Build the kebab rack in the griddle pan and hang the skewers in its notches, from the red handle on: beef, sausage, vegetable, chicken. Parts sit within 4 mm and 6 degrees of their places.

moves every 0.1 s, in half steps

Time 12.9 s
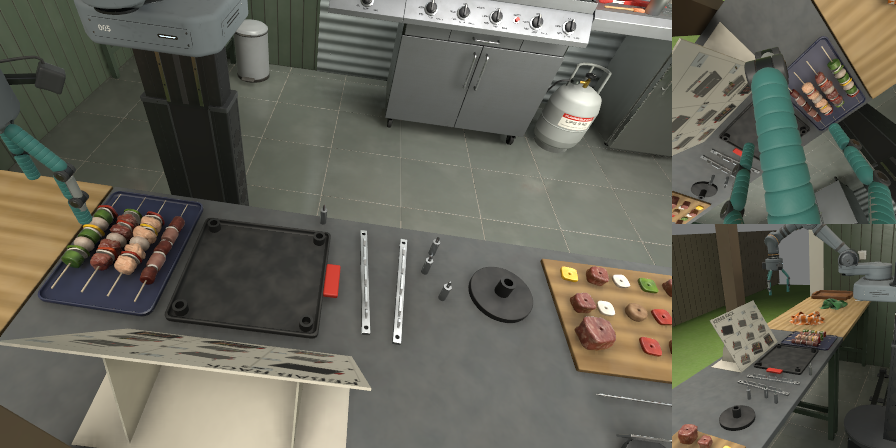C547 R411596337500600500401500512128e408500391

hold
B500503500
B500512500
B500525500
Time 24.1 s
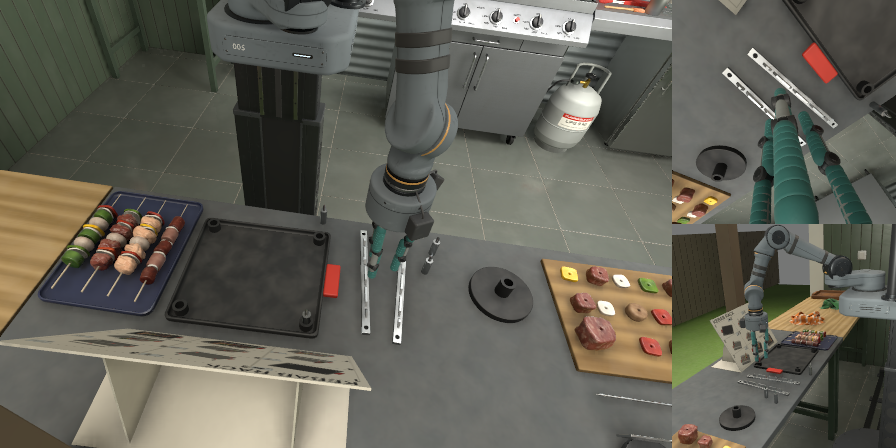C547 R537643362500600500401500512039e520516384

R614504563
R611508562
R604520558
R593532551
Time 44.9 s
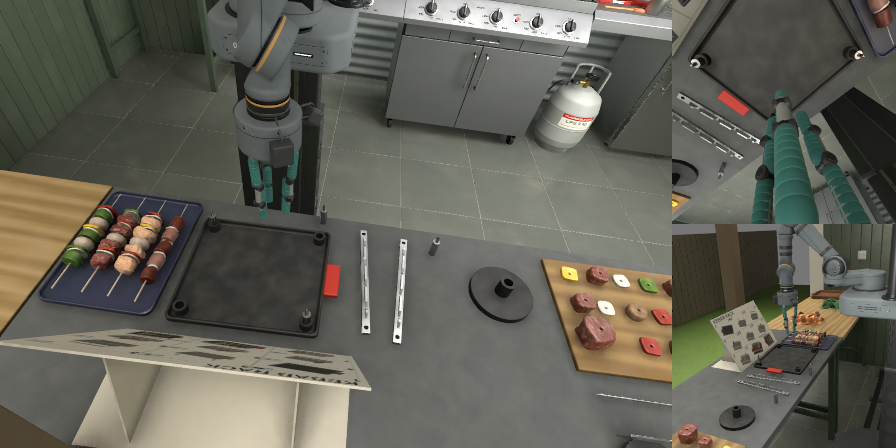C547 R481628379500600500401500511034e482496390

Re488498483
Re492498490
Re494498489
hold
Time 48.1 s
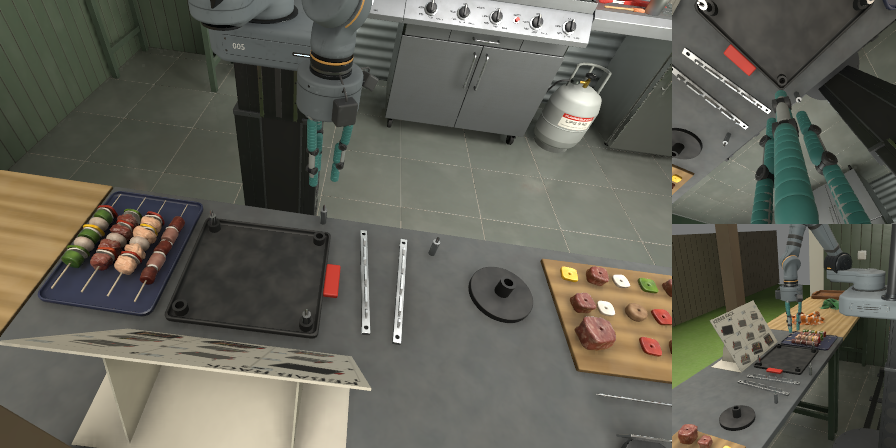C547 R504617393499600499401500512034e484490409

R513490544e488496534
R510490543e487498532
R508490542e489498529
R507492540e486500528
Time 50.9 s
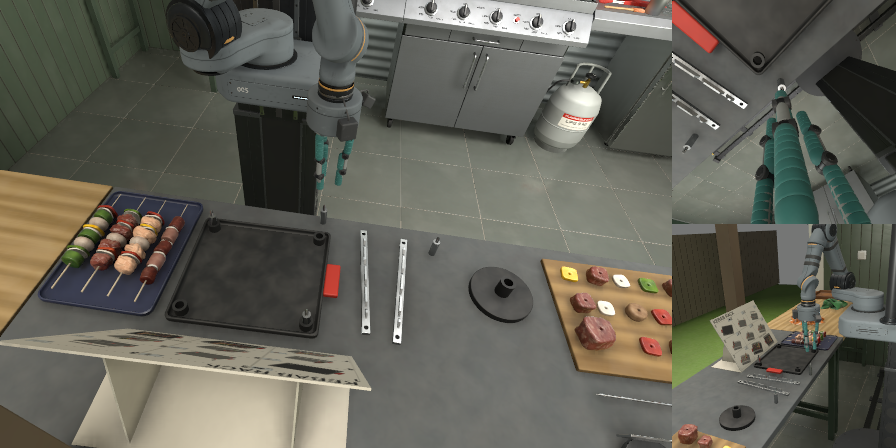C547 R507639412500600500401500512034e480513424

R500544500e500544500
R500542500e498542501
R500544500e498544501
R500542500e498544501
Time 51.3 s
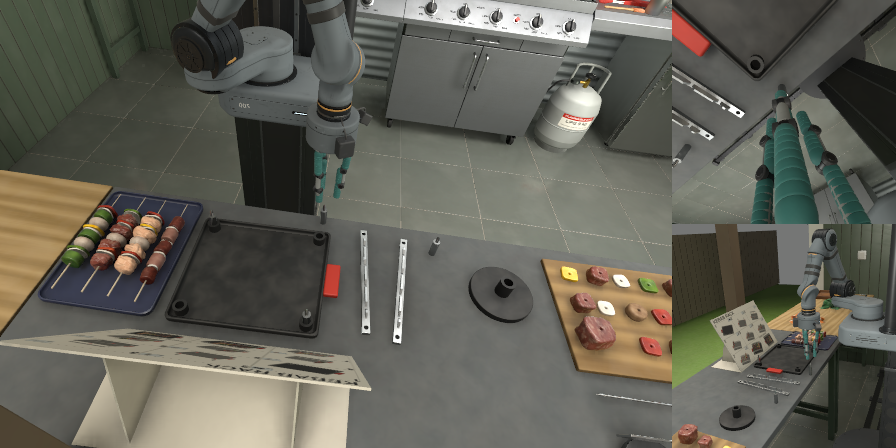C547 R507649412500600500401500512034e480522424

R500534500e491540503
R500522500e489528506
R500510500e498512501
hold
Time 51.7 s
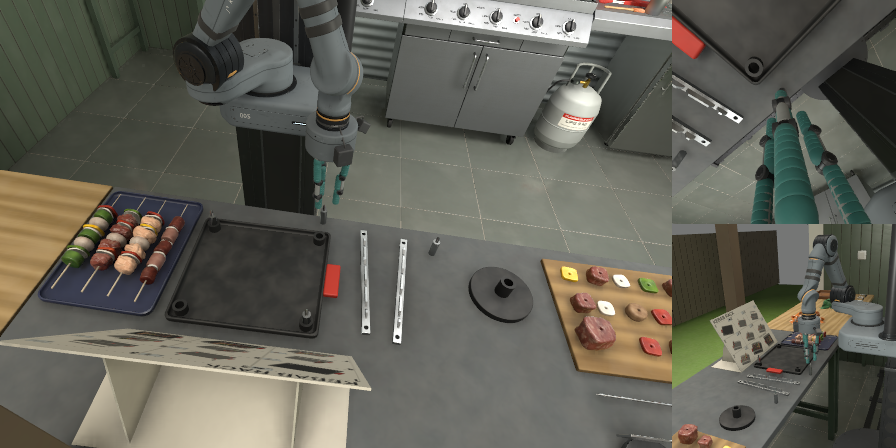C547 R507652412500600500401500512034e479528425

hold
hold
hold
R499526503
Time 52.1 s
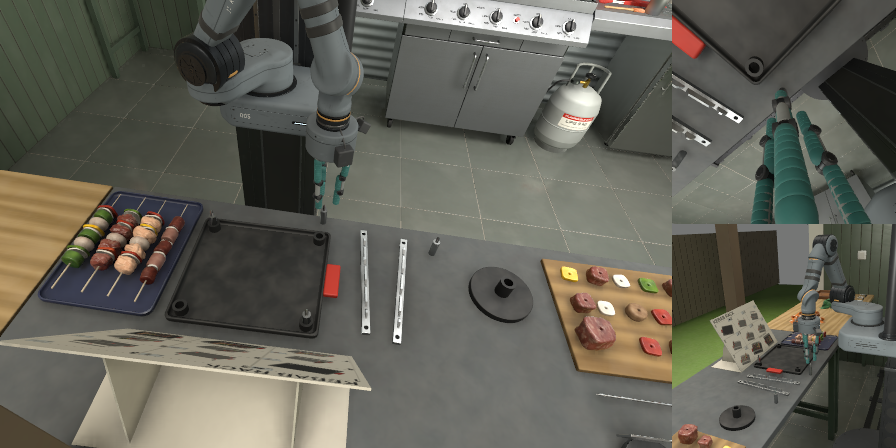C547 R507653412500600500401500512034e479528425

R497552505
R497560505
R499550503
R500530500
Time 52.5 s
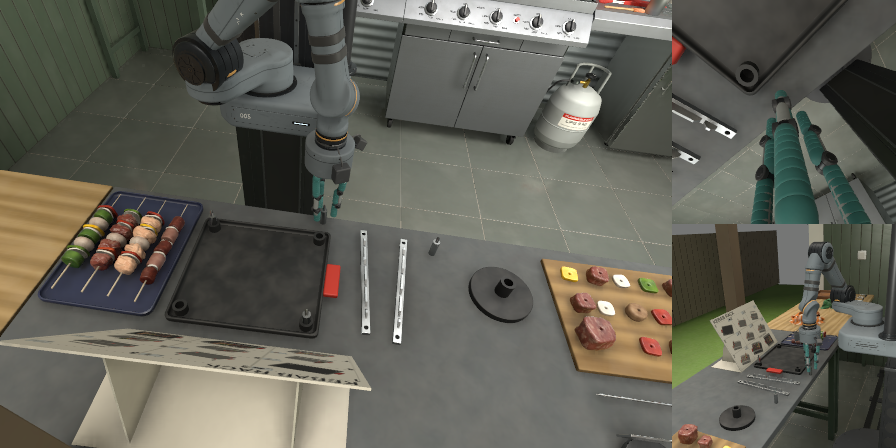C547 R507665413499600500401499512034e487535422

R500510500499500498500
hold
R500498500500500500473
hold
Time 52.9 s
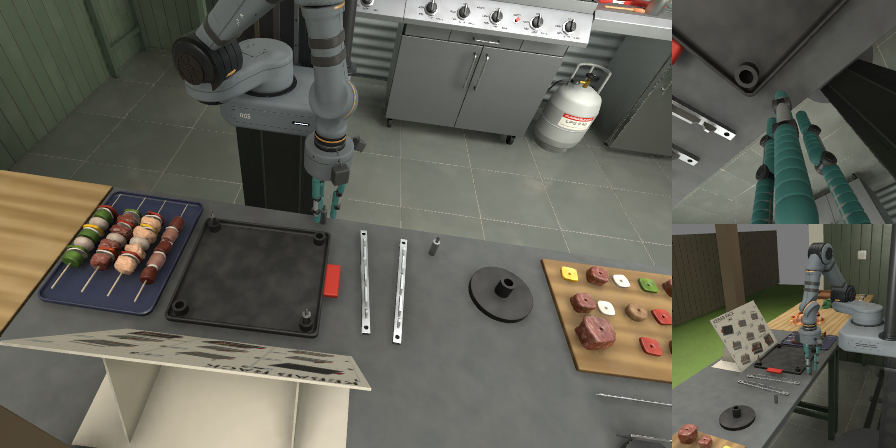C547 R507665413500600500401500512030e487536421

hold
hold
hold
hold
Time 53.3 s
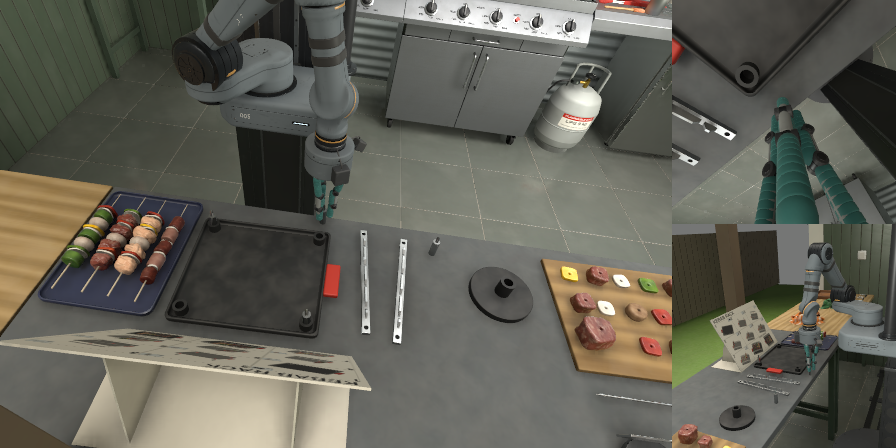C547 R507665413500600500401500512015e487536421

hold
hold
hold
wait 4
R503500501
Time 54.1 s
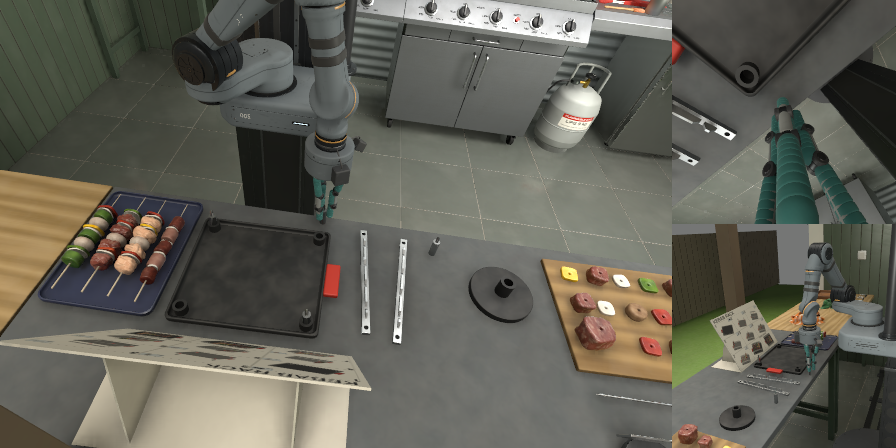C547 R507665413500600500401500512014e487536421

hold
R500500500
hold
R500496500
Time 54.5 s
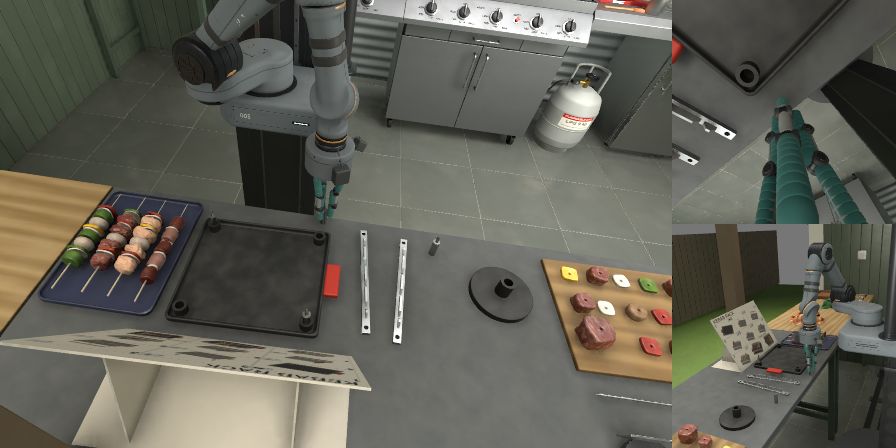C547 R507665413500600500401500512014e488536421

R500480500
R499458498
R498432494
R497416484
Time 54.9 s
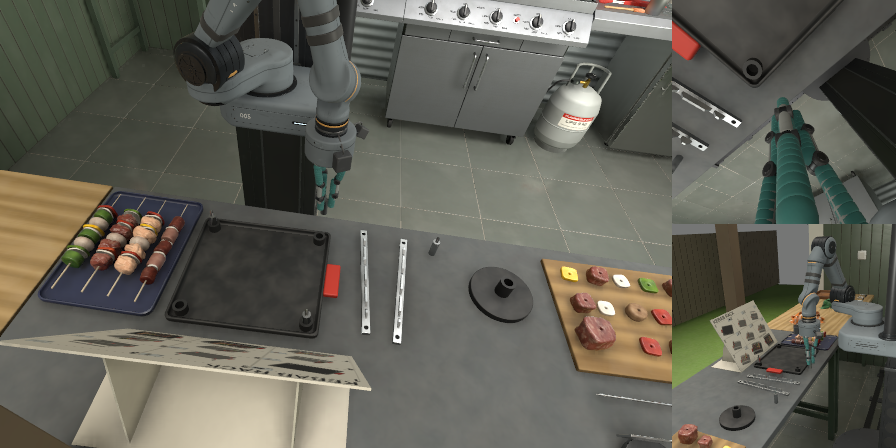C547 R507654412500600500401500512014e481530424

R494422456
R492446431
R492496427
R492540439
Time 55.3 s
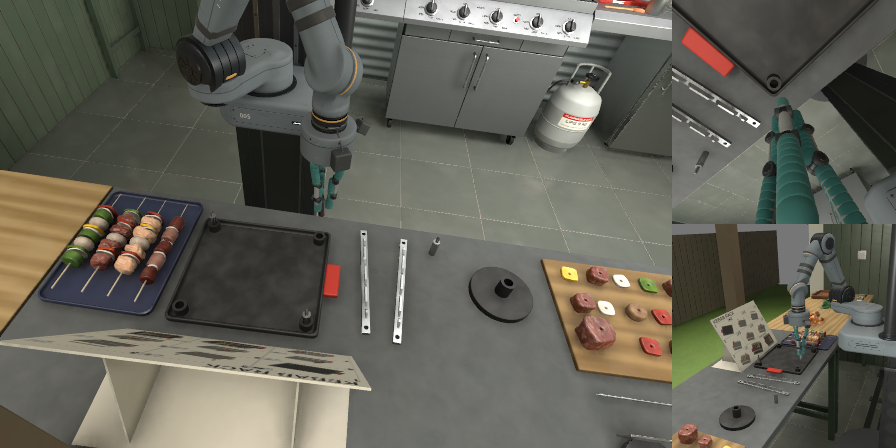C547 R505647399500600501401500512014e474526421

R497552465
R499540485
R499522496
hold
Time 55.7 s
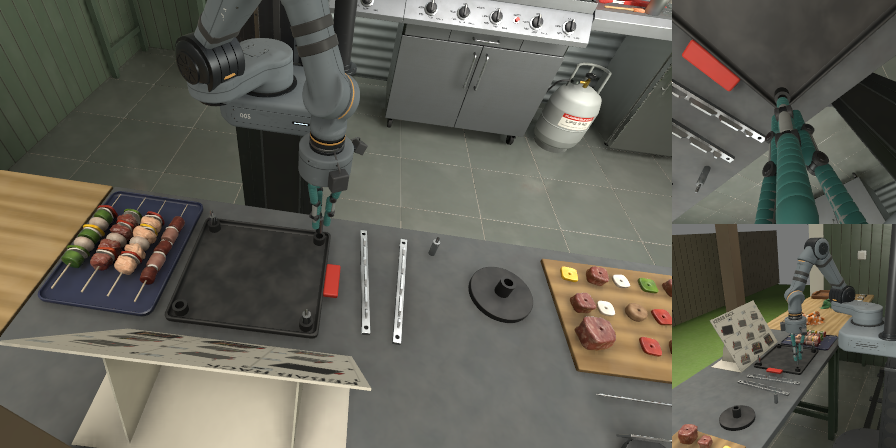C547 R505654396500600500401500512014e478531415

hold
hold
R503512501
R503524503
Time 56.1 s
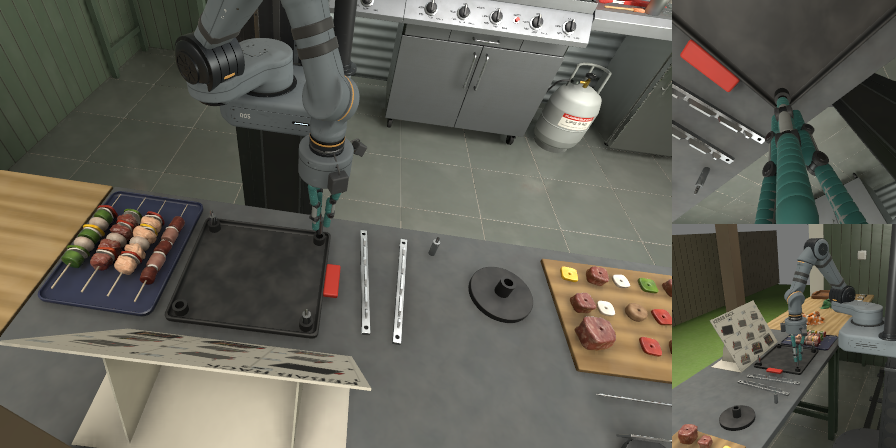C547 R505656396500600500401500512014e479531415

R503524501
R502520499
R500518500
R500520500
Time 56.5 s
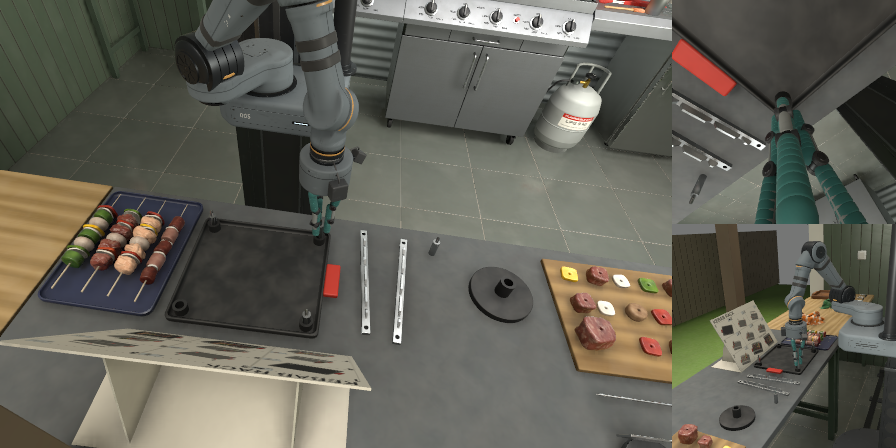C547 R505660396500600500401500512014e482534413

R500522500
R500522500
R500512500
hold
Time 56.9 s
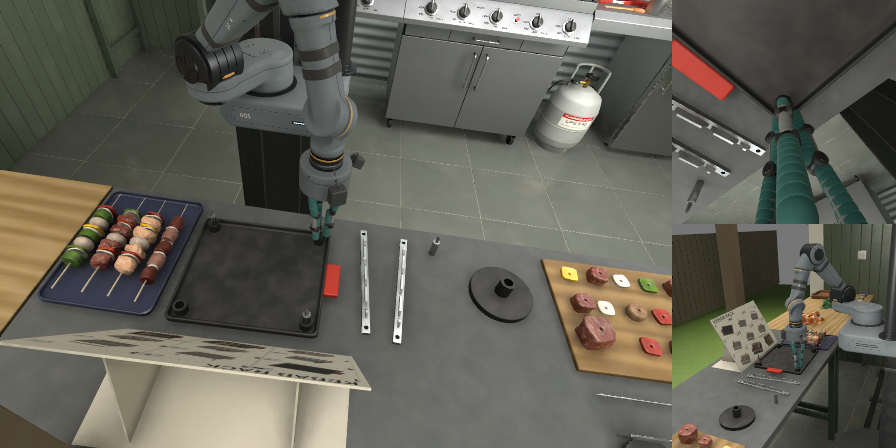C547 R505663396500600500401500512014e484537412

hold
R500506500500500500510
hold
hold
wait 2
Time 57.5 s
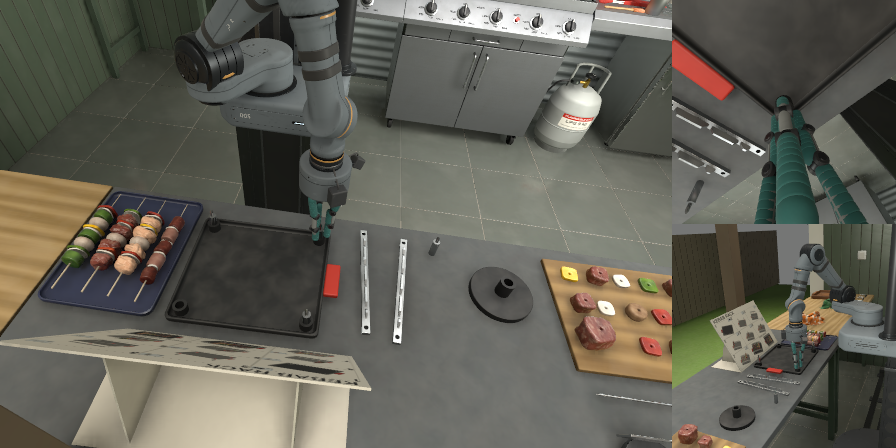C547 R505664396500600500401500512019e484537411

hold
hold
hold
R500486500500500500515
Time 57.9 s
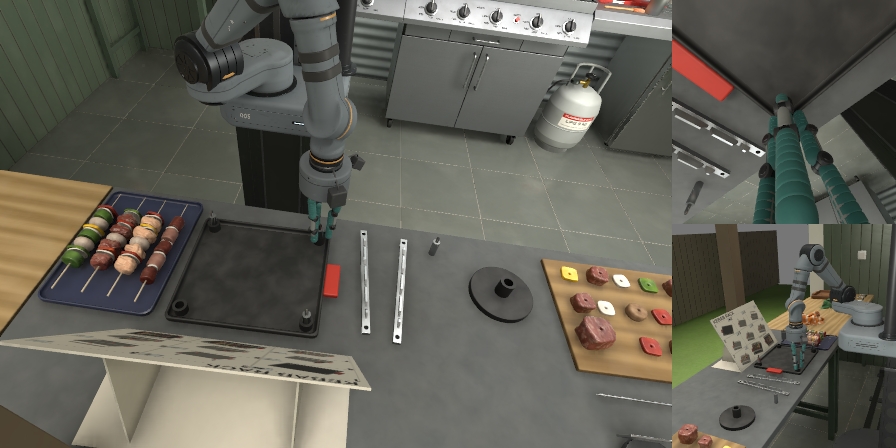C547 R505664396500600500401500512024e484537411

R500464500
R506438500
R521416499
R549420496
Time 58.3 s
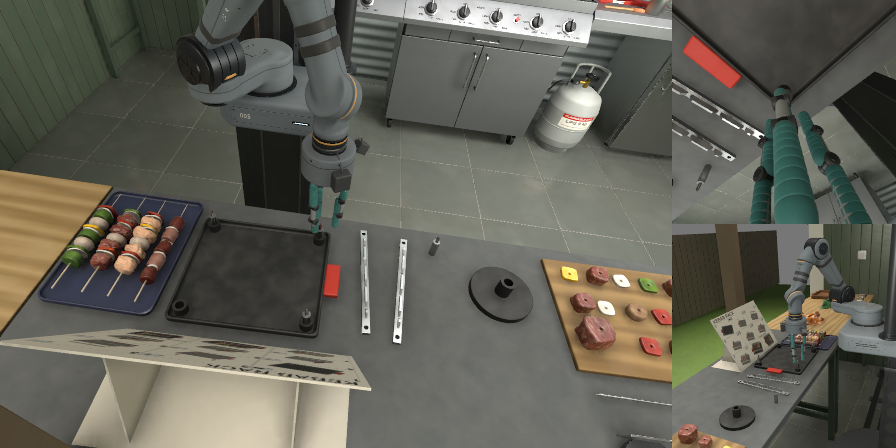C547 R507652396501600500401501512039e478530416

R587442494
R611468492
R622484493
R624494492
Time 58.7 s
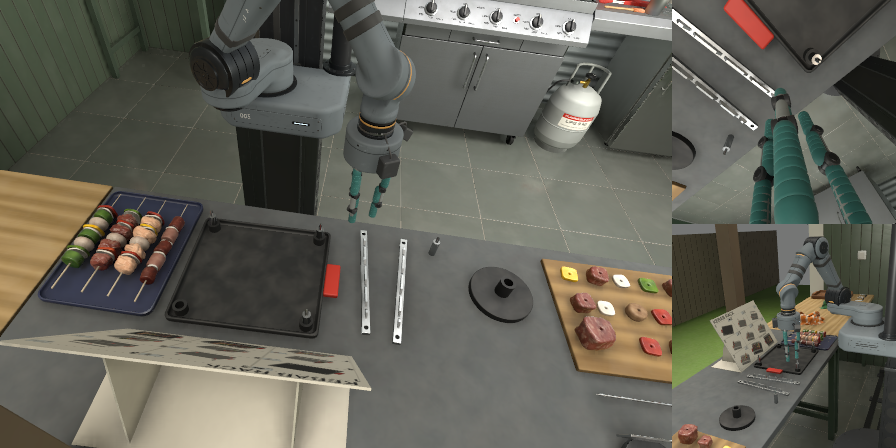C547 R529643395500600500401500512039e489530416

R624498492
R624504492
R624508492
R616516495
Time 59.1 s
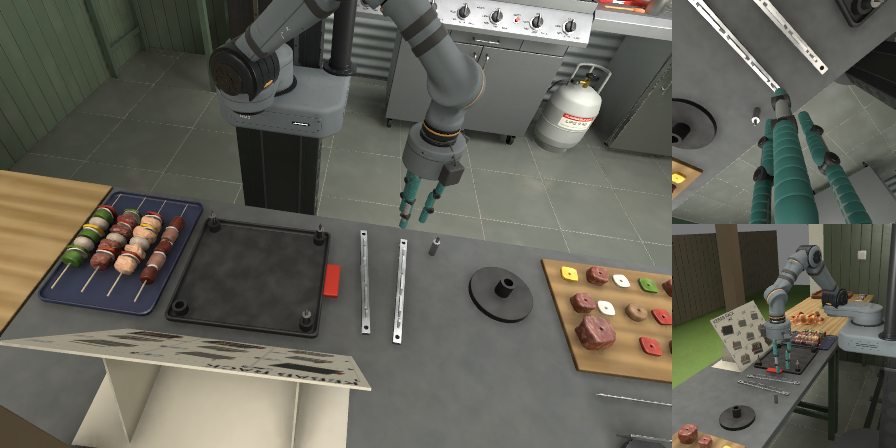C547 R555643393499600501401499512039e510538413

R604528495
R578538495e563550493
R545540495e534540495
R516532497
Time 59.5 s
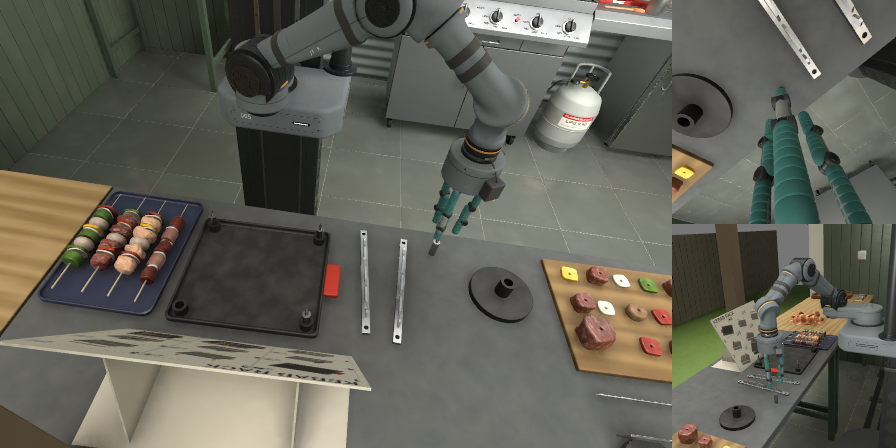C547 R572650392499600501401499512039e525548411

hold
hold
hold
R497526503499500498494
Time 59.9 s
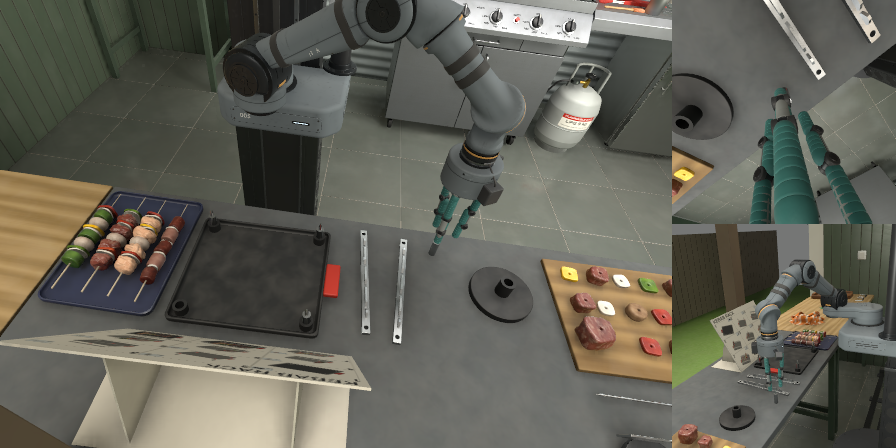C547 R573652392500600500401500512039e525549411

R496552508
R496560508
R499552503
R498530501
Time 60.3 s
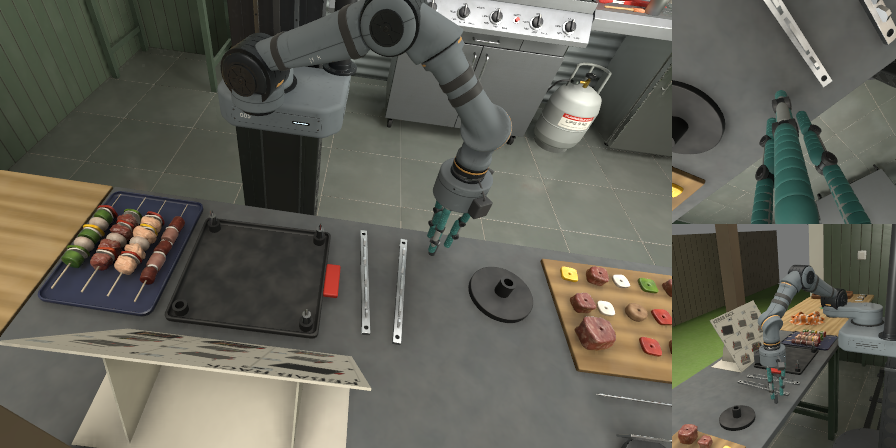C547 R572664393500600500401500512033e527555410

R500510500
hold
R500500500499500498473
hold
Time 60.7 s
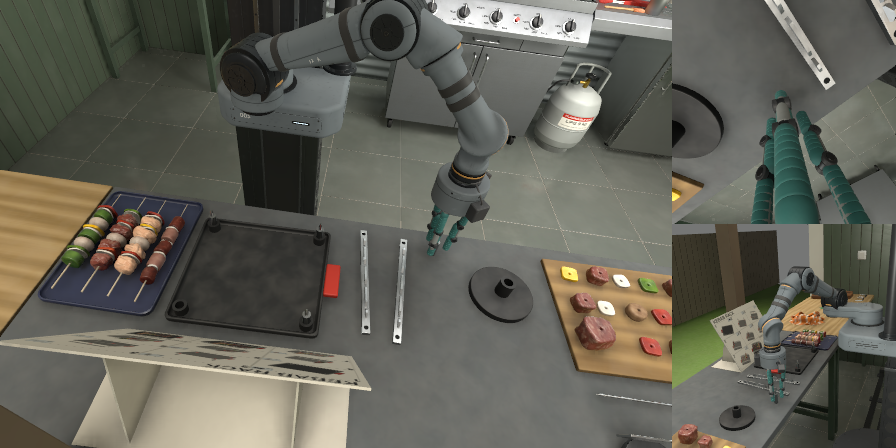C547 R572665393501600500401501512033e527555410

hold
hold
hold
hold
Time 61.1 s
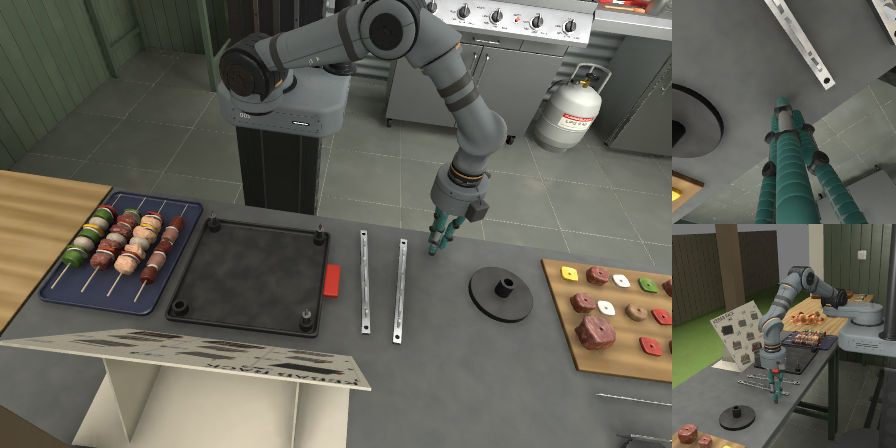C547 R572665393501600500401501512015e527555410

hold
hold
hold
hold
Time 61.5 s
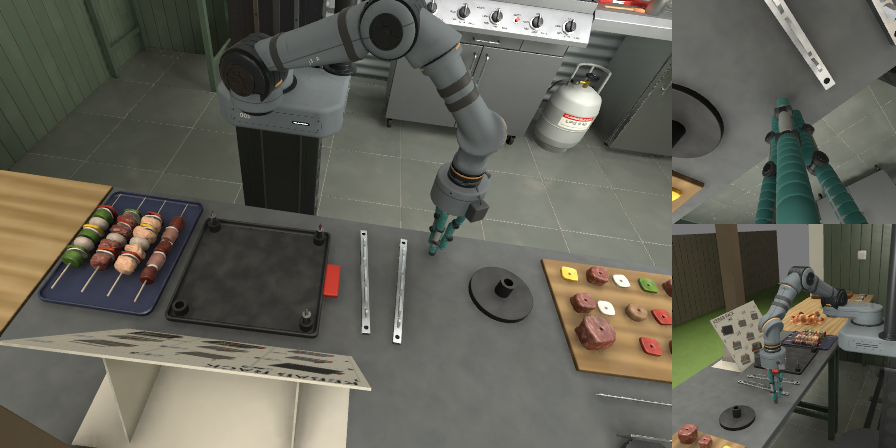C547 R572665393501600500401501512014e527555410

R500476500
R495448497
R474422492
R451412485
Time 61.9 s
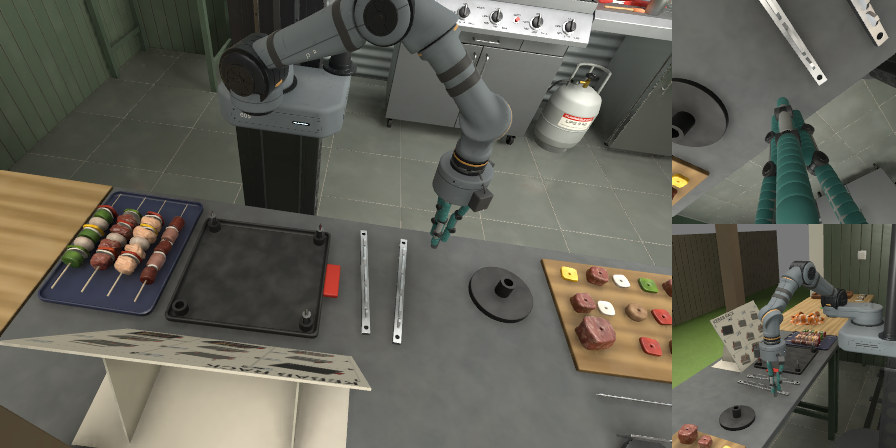C547 R570655392502600499401502512014e523549411

R422426474
R399450464
R385474460
R380488458
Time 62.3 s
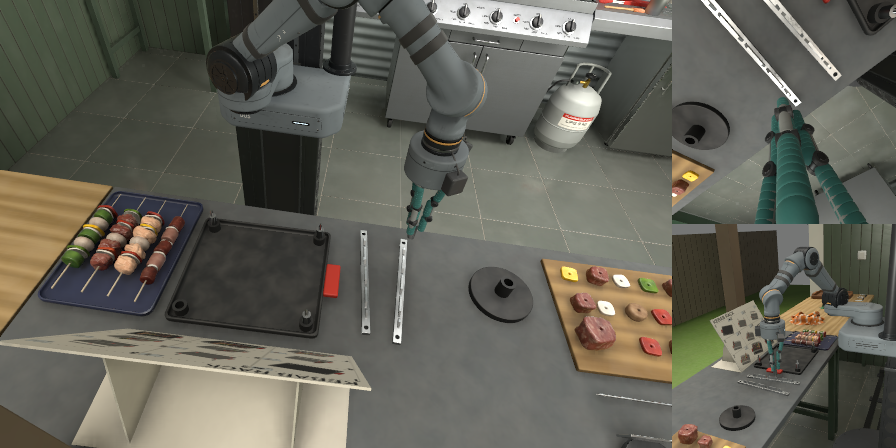C547 R550643385502600499401502512014e504538410

R380498458501500504500
R381500460
R381500460
R380500458
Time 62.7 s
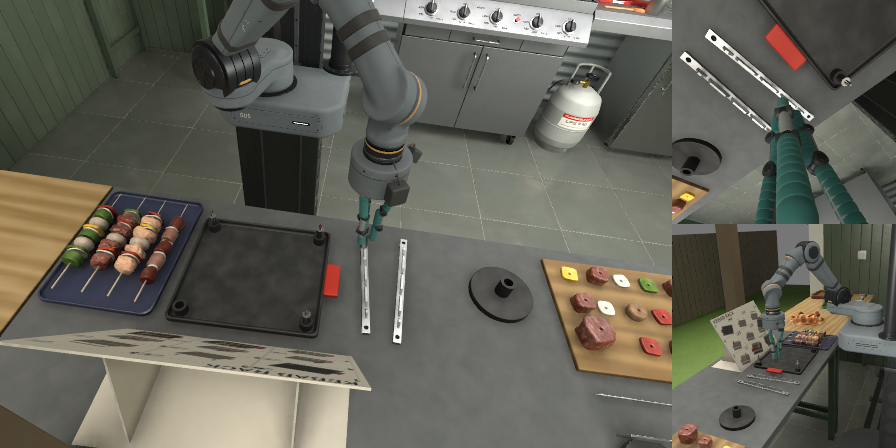C547 R524643376501600500401501512014e487533407

R380500458
R381500460
R381500460
R381500460
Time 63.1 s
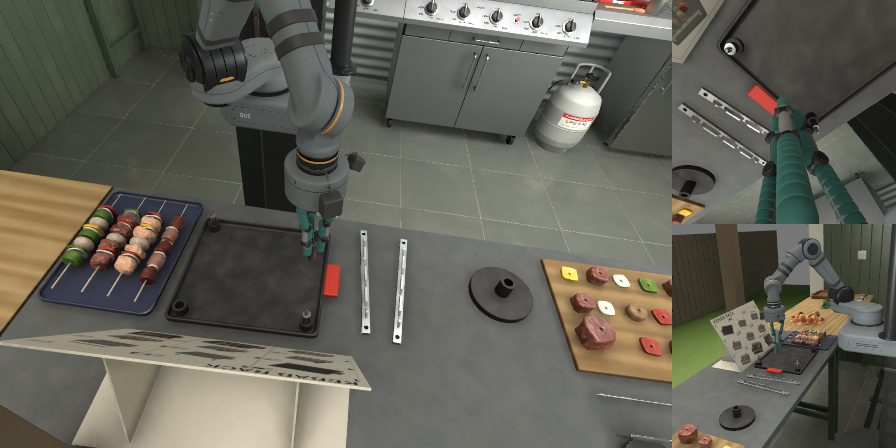C547 R498643368501600500401501512014e471531405

R383500459
R383500459501500502500
R380500458e432512487
R380500458
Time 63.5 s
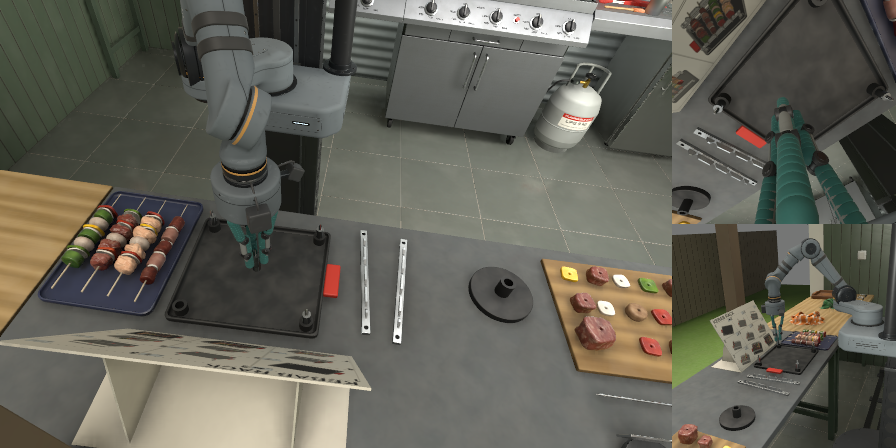C547 R472643359501600500401501512014e456532402

R381504460
R385510459
R395526464
R411540469
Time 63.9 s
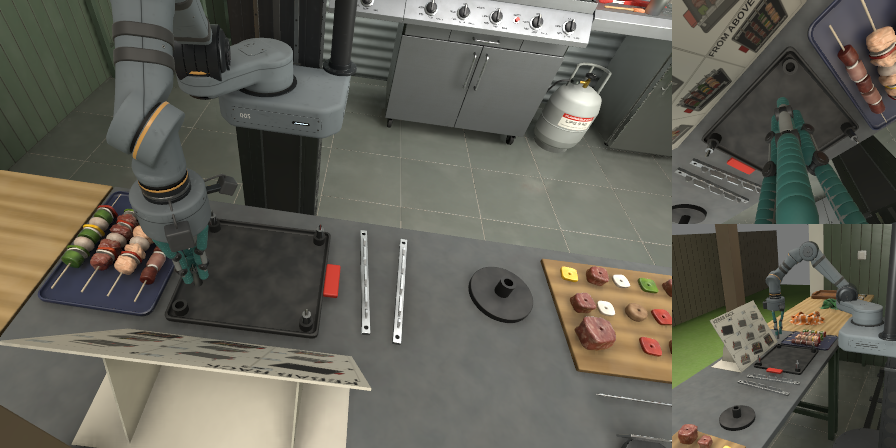C547 R448646350501600501401501512014e443537397

R442544479
R475540489
R495524497
hold
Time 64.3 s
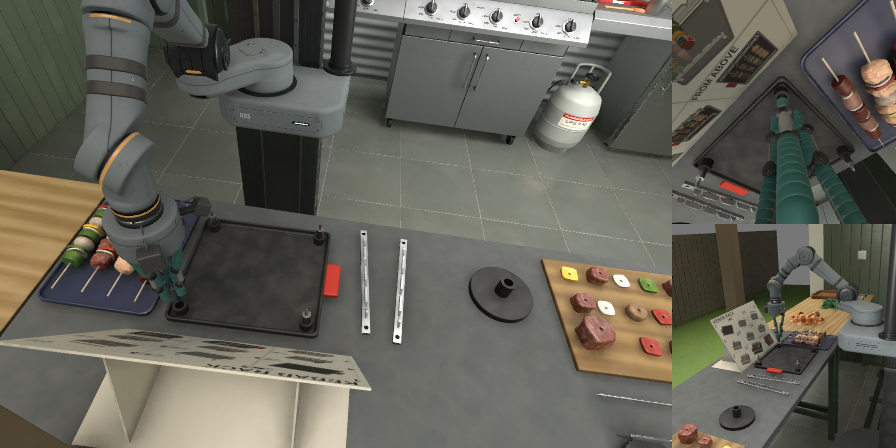C547 R440654347500600500401500511014e439542392

hold
hold
R502512499
R501524497
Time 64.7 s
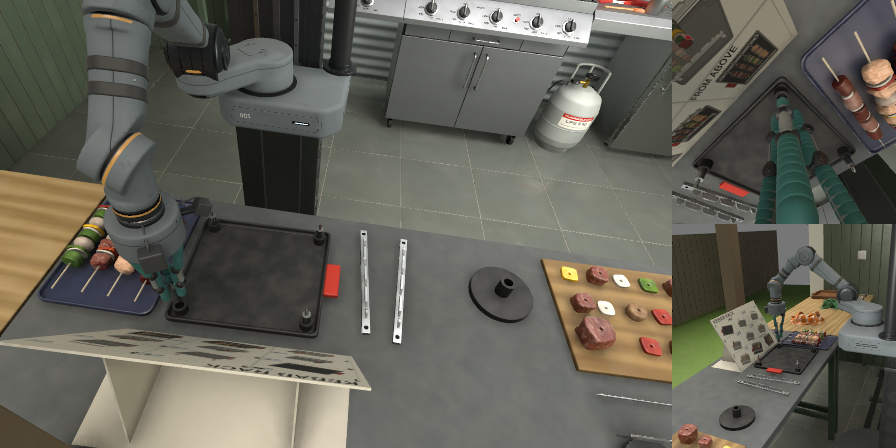C547 R440655348500600500401500512014e439542392

R501524497501500502500
R500518500
R500518500
R501520502
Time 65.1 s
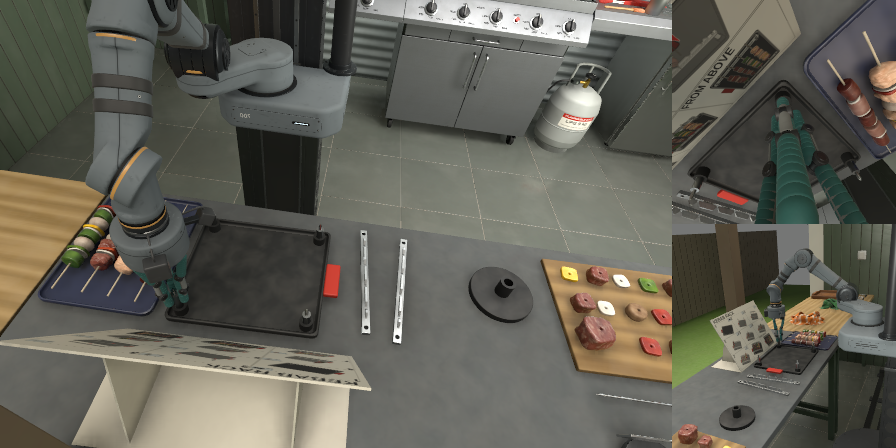C547 R440659347500600500401500512014e439545390

R500524500
R500522500
R500512500
hold
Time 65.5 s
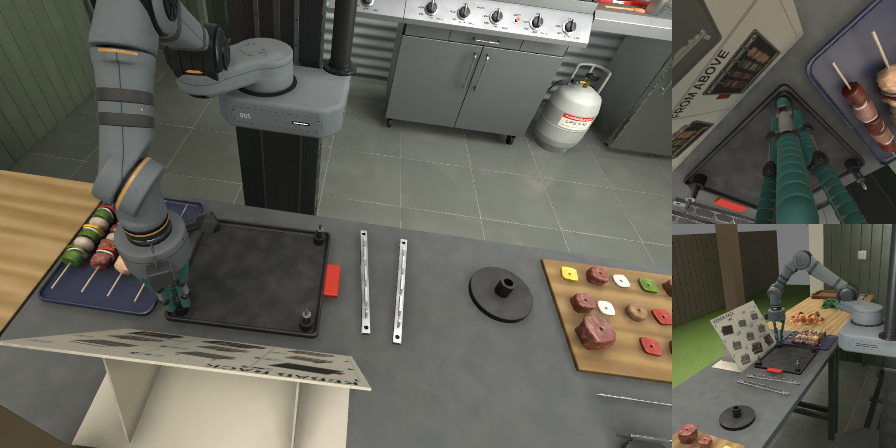C547 R440663347500600500401500512014e439547388

hold
R500504500500500500510
hold
hold
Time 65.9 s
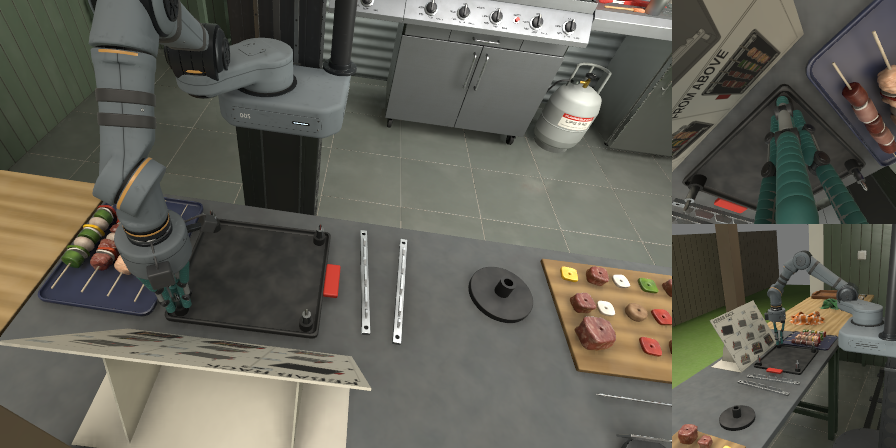C547 R440664347500600500401500512021e439547388

hold
R500484500500500500517
R500460500
R509434503
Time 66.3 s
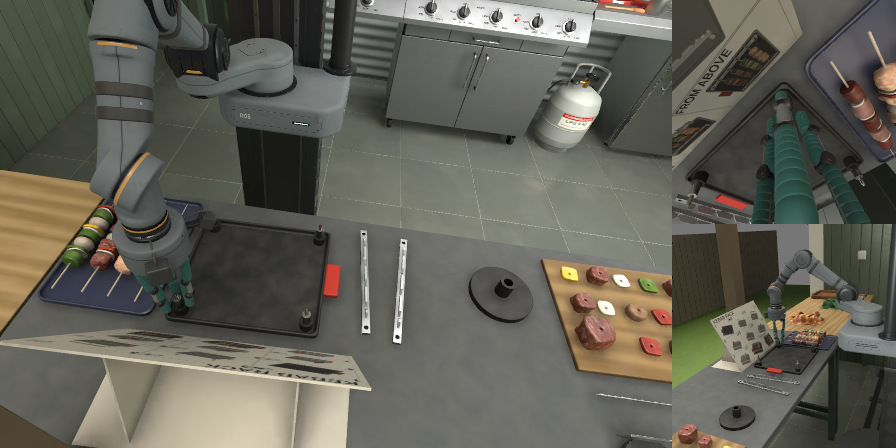C547 R440660347500600500401500512035e439545390

R529414505
R563420511502510499500
R597446518502530499500
R621472521502540499500
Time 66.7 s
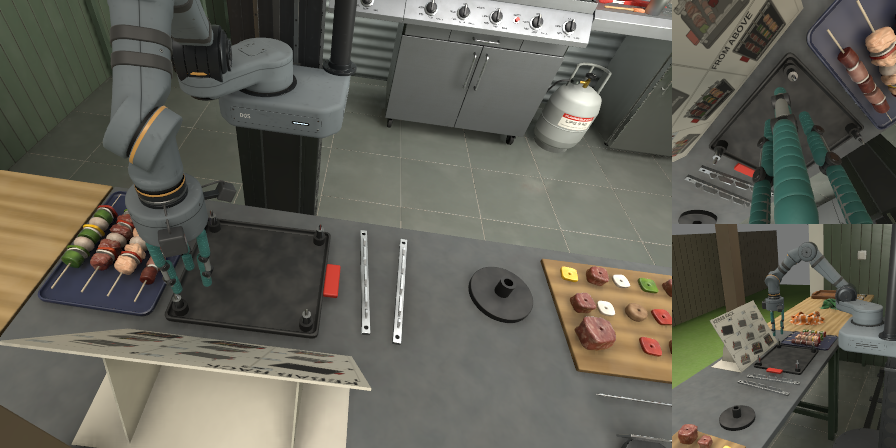C547 R452644350500600500402500522041e446535397

R630488522500540500500
R630496522500538500500e571498505
R628498522502538499500e569504504
R626500523502538499500
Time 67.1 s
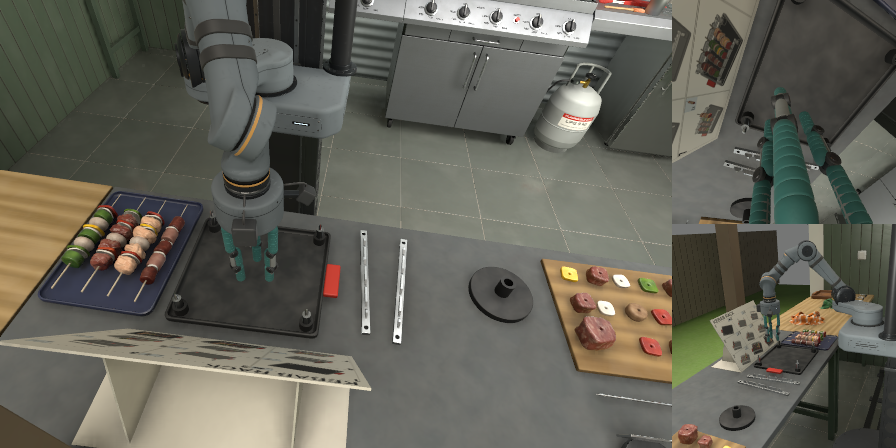C547 R480642354500600500413500549041e462534399

R628500522499536498500
R630500522499536498500
R628500522499536498500
R628500522500536500500
